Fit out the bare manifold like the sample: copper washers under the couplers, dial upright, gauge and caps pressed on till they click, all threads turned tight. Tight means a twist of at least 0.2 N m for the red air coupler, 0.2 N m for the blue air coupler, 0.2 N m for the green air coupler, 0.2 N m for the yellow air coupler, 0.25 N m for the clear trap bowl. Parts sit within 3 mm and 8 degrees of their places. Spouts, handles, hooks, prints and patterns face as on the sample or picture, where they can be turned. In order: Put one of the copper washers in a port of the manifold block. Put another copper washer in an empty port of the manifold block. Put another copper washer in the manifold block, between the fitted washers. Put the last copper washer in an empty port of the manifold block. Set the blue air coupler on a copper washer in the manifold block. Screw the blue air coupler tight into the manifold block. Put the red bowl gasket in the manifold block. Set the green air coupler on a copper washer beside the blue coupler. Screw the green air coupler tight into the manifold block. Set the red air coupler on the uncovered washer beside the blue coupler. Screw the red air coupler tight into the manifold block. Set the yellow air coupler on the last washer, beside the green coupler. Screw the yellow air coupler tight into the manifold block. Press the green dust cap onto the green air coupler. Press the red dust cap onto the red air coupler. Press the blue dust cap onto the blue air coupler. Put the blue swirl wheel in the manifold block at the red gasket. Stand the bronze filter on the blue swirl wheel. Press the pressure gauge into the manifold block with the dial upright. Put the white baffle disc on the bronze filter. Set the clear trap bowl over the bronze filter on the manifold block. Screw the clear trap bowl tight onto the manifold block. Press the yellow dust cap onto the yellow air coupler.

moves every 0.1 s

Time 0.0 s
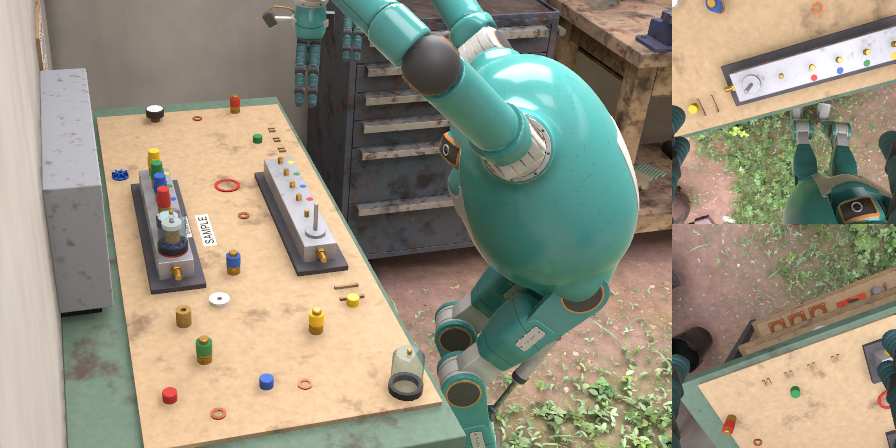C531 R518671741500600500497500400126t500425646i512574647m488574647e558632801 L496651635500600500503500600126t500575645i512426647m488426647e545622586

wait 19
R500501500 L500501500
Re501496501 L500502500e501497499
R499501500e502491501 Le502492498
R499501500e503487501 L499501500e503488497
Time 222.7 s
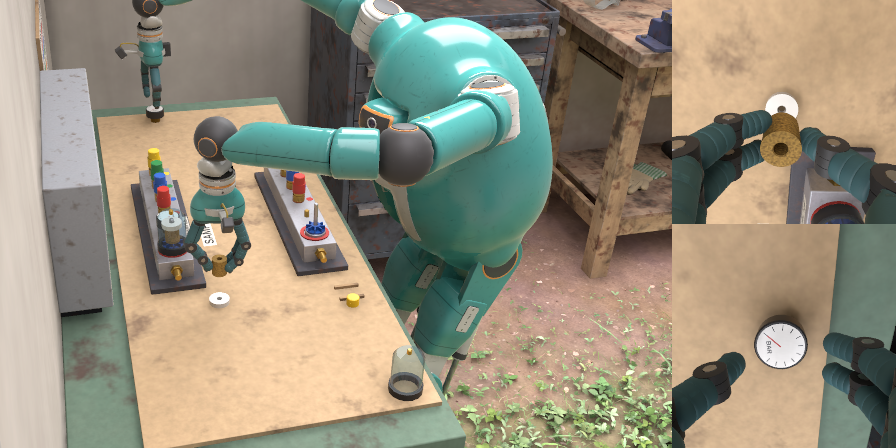C531 R399718762500600500465500594053t500465646i512534647m488534647e469636779 L463710576499600500404499471018t500518645i512484646m488483646e536646557

L535480541
L534479542500500499500
L534480542
L535481542
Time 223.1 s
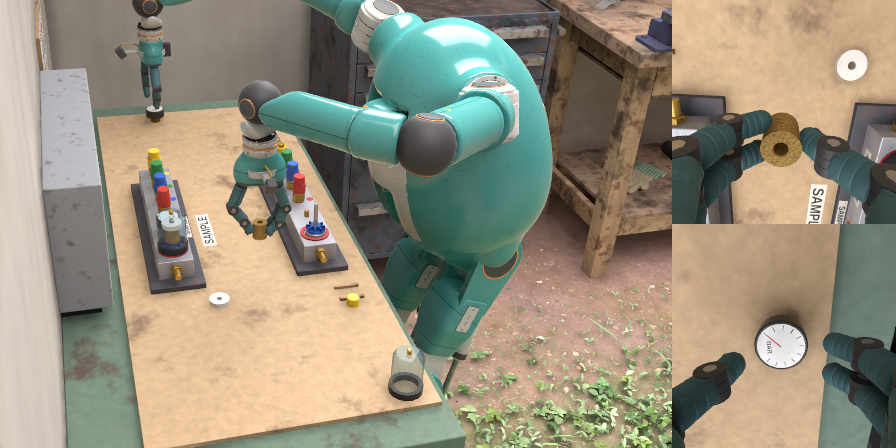C531 R399718762500600500465500594053t500465646i512534647m488534647e468636779 L479701593499600500404499471018t500518645i512484646m488483646e543640554

L535482542e507485501
L535484541e504484503
L532489538
L528493535
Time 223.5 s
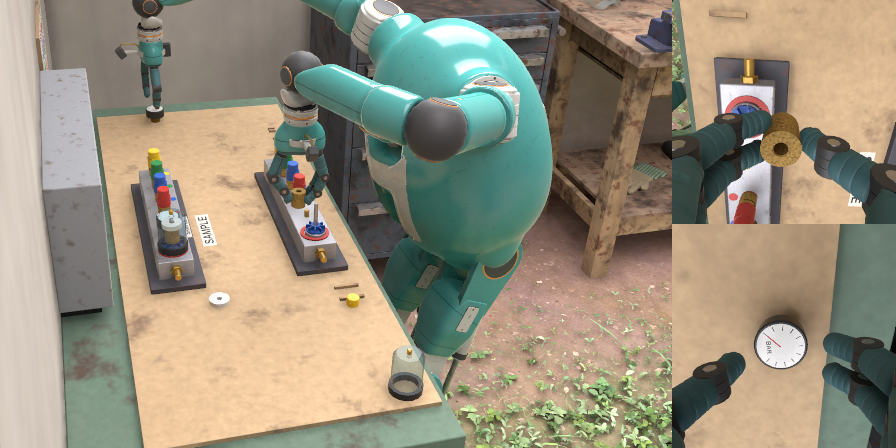C531 R399718762500600500465500594053t500465646i512534647m488534647e469636779 L495695610499600500404499471018t500518645i512484646m488483646e546634555

L520502525
L512509516
L506508508
hold
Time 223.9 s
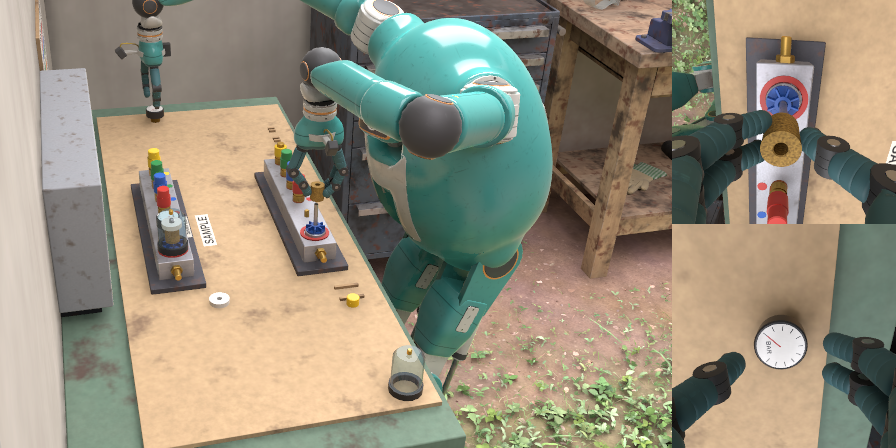C531 R399718762500600500465500594053t500465646i512534647m488534647e469636779 L502697618500600500404500471018t500518645i512484646m488483646e544634556

hold
hold
L499504499
L499508499
L499509499
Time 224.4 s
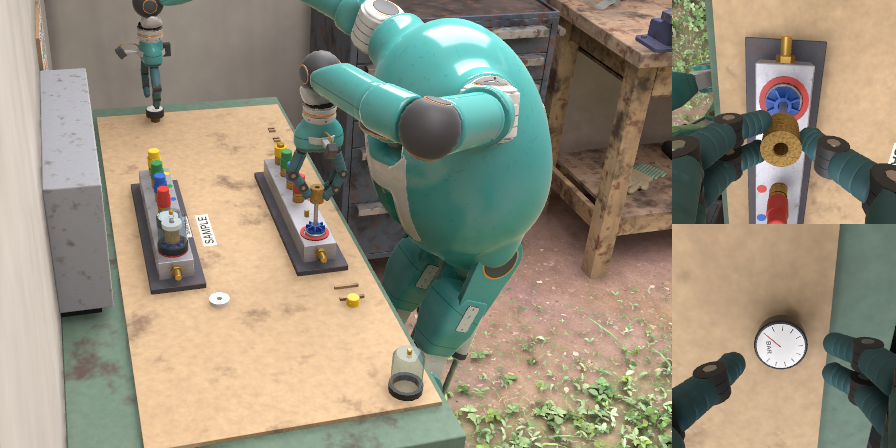C531 R399718762500600500465500594053t500465646i512534647m488534647e469636779 L502698618500600500404500471018t500518645i512484646m488483646e544635556

L500509500
L500513500
L500517500
L500519500
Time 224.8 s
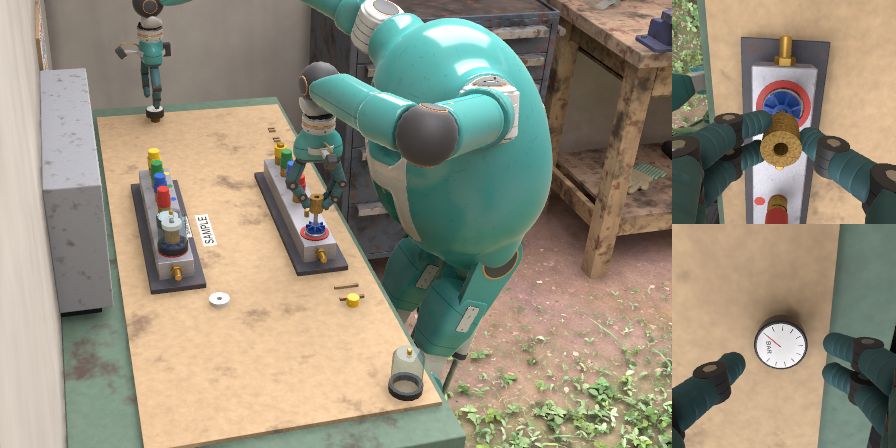C531 R399718762500600500465500594053t500465646i512534647m488534647e469636779 L502704618500600500404500471018t500518645i512484646m488483646e543638555

L500518500
L500514500
L500509500
hold
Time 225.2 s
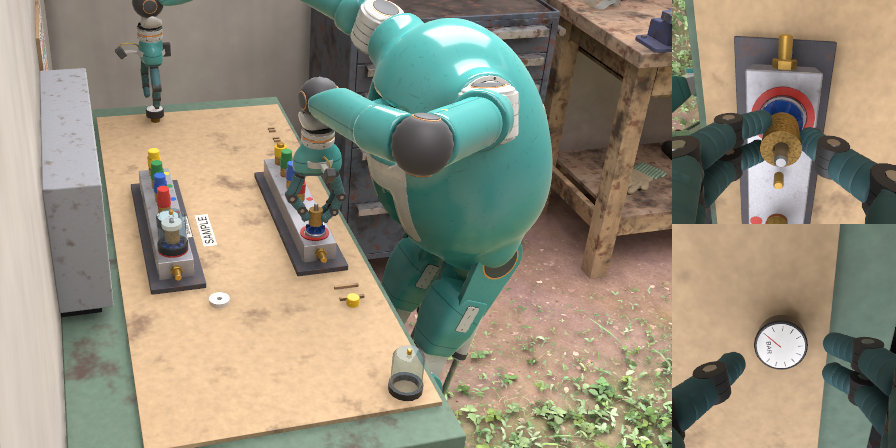C531 R399718762500600500465500594053t500465646i512534647m488534647e469636779 L501710618500600500404500471018t500518645i512484646m488483646e541641555

L500501500
hold
hold
R501510498 Lt500497499i500502499m500502499
R501519497 Lt500499500i500501500m500500501
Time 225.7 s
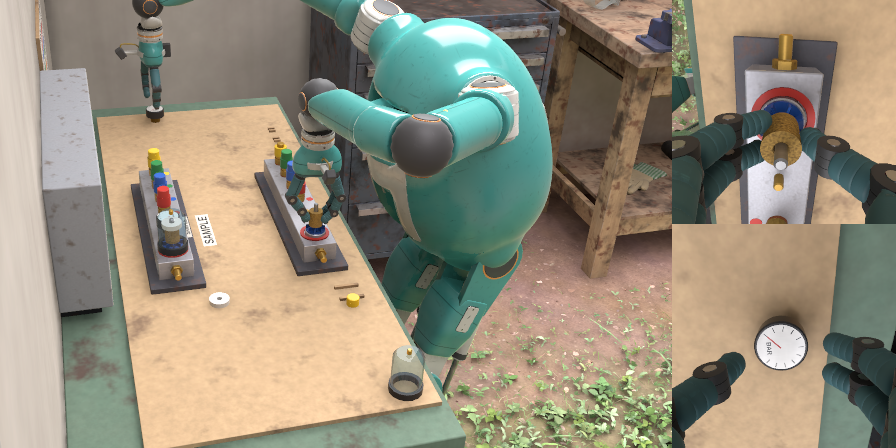C531 R399720762500600500465500594053t500465646i512534647m488534647e468637779 L501710618500600500404500471018t500518645i512484646m488482646e541641555

R500520497e497503495 Lt500502500i500498500m500499500
R500515499t500505500i500495500m500495500 L500498500t500503500i500497500m500497500
R500508500i500494500m500494500 L500490500t500504500i500496500m500496500e502491501
Rt500506500 L500479500t500499500i500500499m500500499
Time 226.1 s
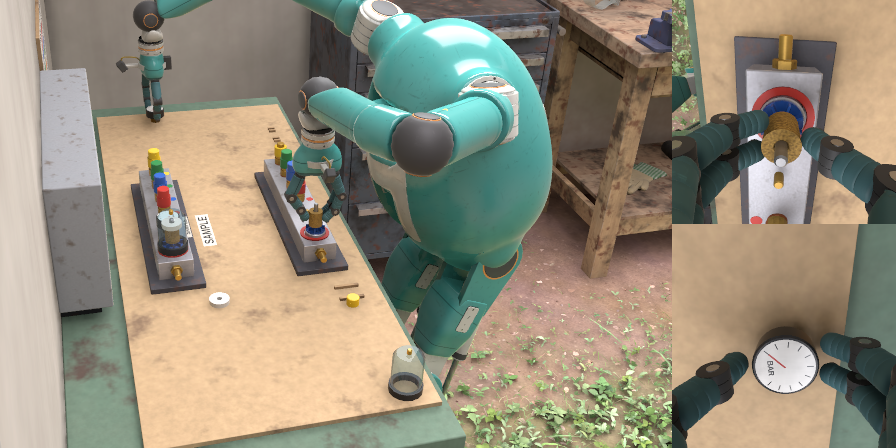C531 R399726761500600500465500594046t500468646i512531647m488531647e467639777 L501709618500600500404500471024t500521645i512481647m488480647e542640555

Rt500506500i500494500m500494500 L498465498t500507500i500492500m500493500
Rt500506500i500494500m500494500 L495458494t500509500i500489500m500491500
Rt500503500i500494500m500494500 L483474481t500509500
Rt500504499i500497499m500497499 L472498468t500505500
